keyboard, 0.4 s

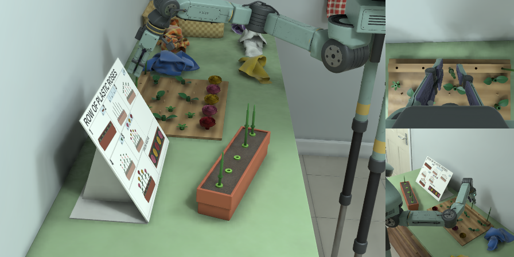R -174 676 1816, -42 91 4, 10 0 100, 30. Base. Camera 806, 1 44 90, 100 -3 0

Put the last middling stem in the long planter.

> x30
